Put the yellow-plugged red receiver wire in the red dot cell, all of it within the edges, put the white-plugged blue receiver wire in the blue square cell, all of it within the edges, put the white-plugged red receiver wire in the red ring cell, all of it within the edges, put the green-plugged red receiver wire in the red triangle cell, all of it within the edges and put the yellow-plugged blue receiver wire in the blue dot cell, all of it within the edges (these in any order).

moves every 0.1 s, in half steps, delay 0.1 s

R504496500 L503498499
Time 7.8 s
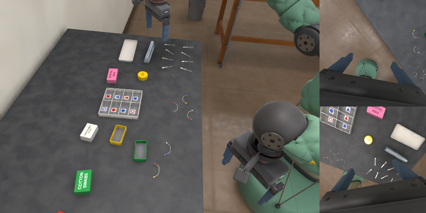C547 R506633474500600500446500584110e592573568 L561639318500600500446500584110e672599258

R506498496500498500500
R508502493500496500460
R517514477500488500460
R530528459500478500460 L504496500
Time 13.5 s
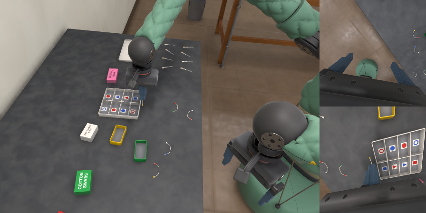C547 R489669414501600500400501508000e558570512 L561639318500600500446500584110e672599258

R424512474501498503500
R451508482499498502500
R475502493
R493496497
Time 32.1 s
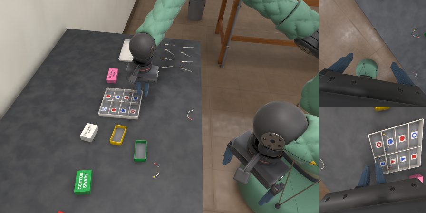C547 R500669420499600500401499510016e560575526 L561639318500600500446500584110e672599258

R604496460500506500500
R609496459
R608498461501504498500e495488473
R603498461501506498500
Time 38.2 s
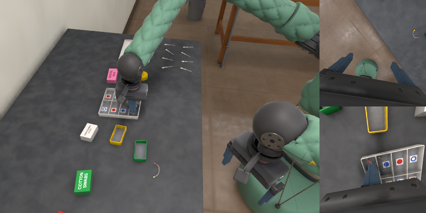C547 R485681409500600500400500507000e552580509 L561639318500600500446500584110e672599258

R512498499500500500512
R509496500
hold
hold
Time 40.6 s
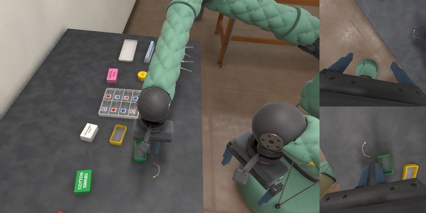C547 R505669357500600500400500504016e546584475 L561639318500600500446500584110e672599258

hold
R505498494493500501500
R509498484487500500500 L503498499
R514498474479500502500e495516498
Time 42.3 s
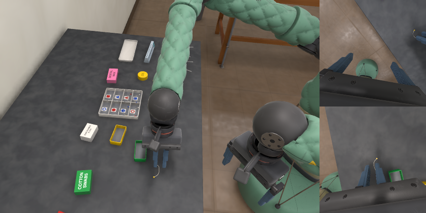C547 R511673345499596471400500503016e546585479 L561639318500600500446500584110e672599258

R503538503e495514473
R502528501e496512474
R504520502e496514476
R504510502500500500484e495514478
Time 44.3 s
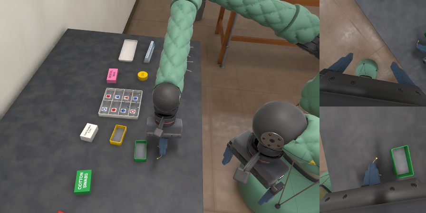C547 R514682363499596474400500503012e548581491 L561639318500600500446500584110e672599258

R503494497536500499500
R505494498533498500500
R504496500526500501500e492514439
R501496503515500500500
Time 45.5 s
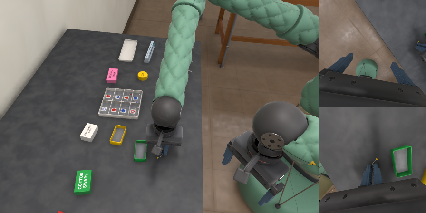C547 R514683363500600500400500505000e548579477 L561639318500600500446500584110e672599258

hold
hold
R504490500
R504478502
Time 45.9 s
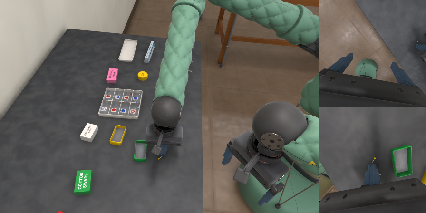C547 R514683363500600500400500505000e548578477 L561639318500600500446500584110e672599258

R502458501
R498446504 L504496500
R489444515
R473452531500502500500
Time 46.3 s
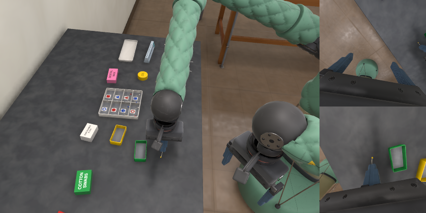C547 R514674364500600500400500505000e549575479 L561639318500600500446500584110e672599258

R447466553
R432486572e492528538
R423496582e489536539
R420498584
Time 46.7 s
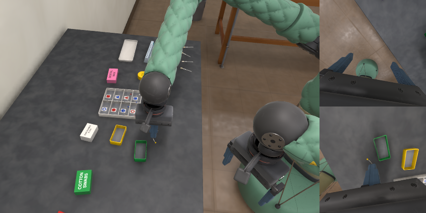C547 R502669376500600500400500506000e549577490 L561639317500600500446500584110e672599258

R421496583
R420496584
R421498581501502503500
R421502581
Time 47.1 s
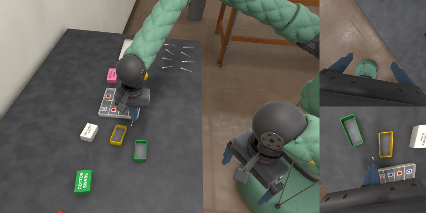C547 R484669394500600500400500506000e549581500 L561639318500600500446500584110e672599258

R432506572
R441510561
R461506542
R481502522
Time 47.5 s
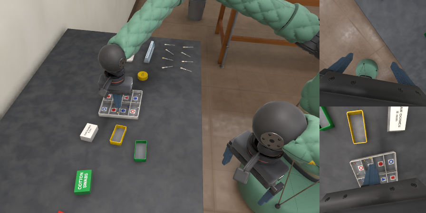C547 R469671409500600500400500507000e549585505 L561639318500600500446500584110e672599258

hold
R502496501
hold
hold
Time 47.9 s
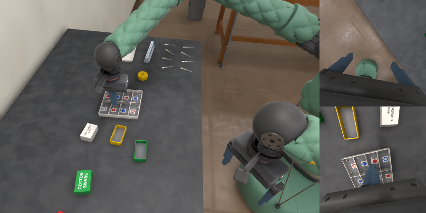C547 R468672411500600500400500507000e549585505 L561639318500600500446500584110e672599258

hold
hold
R498510499
R492524499
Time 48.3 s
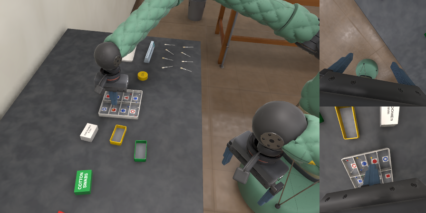C547 R467672411499600500400499507000e549585505 L561639318500600500446500584110e672599258

R494528499
R500522500
R508512501
R513506500
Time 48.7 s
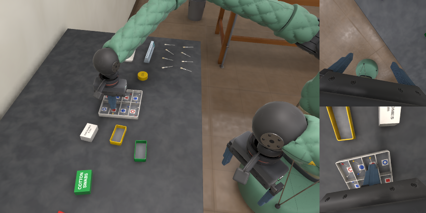C547 R466678411500600500400500507000e548588504 L561639318500600500446500584110e672599258

R516502499
R516502499
R509504500
R504504500
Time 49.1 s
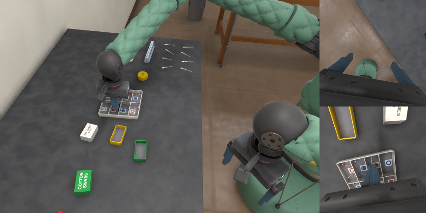C547 R469680411499600500400499507000e548588505 L561639318500600500446500584110e672599258

R497502501
R495500502500500500512
R497498501
hold
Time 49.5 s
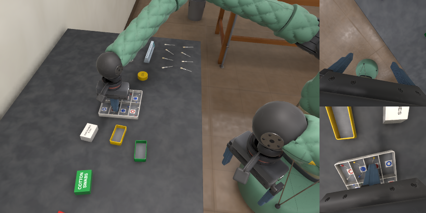C547 R467681411500600500400500507000e548589504 L561639318500600500446500584110e672599258

hold
hold
hold
R503486499
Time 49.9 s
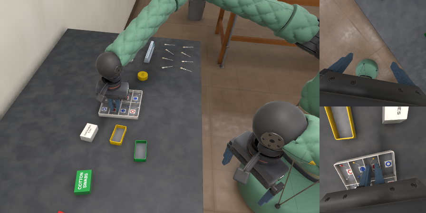C547 R467681411500600500400500507012e548588504 L561639318500600500446500584110e672599258

R503474499
R502454501e497502488
R505436504500500500540
R509414515500500500540
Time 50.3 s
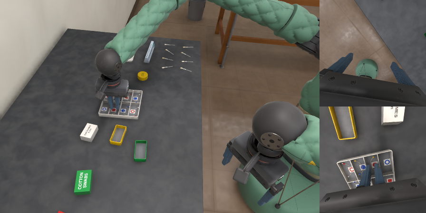C547 R467675411500600500400500507012e549586506 L561639318500600500446500584110e672599258

R511398525500500500540
R515396535500502500540
R519400541500500500540
R518410543500500500540
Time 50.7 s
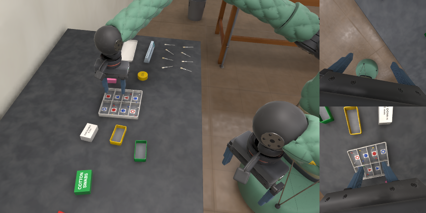C547 R469655417499600500400499507062e554578514 L561639318500600500446500584110e672599258

R515426540501500498538
R512450527
R509474515
R506488507
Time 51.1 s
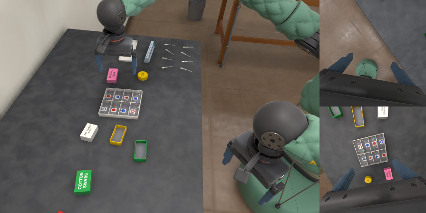C547 R472642424500600500400500507110e557575519 L561639318500600500446500584110e672599258

hold
hold
hold
hold
hold
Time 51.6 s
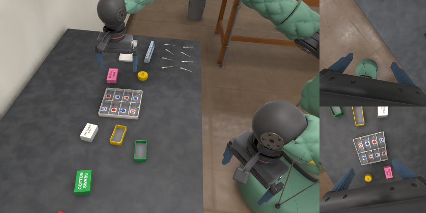C547 R472641425500600500400500507110e558575520 L561639318500600500446500584110e672599258

R505496498
hold
hold
R503494499
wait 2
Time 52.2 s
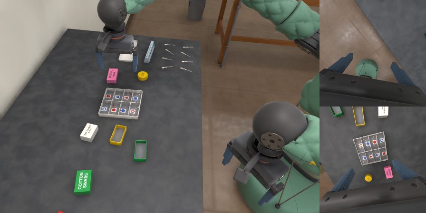C547 R472641424500600500400500507110e558575520 L561639318500600500446500584110e672599258

hold
hold
hold
hold
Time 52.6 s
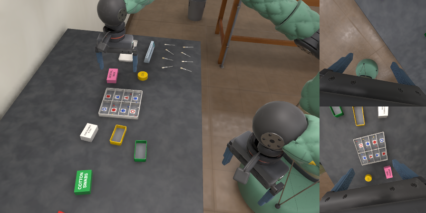C547 R472641424500600500400500507110e558575519 L561639318500600500446500584110e672599258

hold
hold
hold
hold
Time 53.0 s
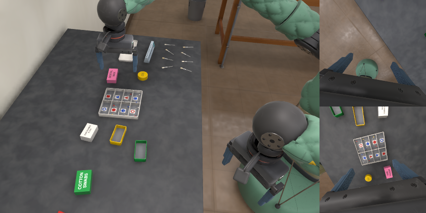C547 R472641424500600500400500507110e558575519 L561639318500600500446500584110e672599258

done
